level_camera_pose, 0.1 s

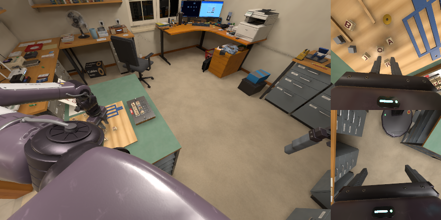R 371 282 70, 0 100 0, -82 0 58, 110. L -378 590 372, 0 100 0, 18 0 98, 26. Base. Head 35 50. Camera 662, 0 77 64, 100 0 0
R593570268500600500418500558110 L405648343500600500518500598026 B500500500 E500500

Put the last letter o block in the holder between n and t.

L401650339500600500509500600026
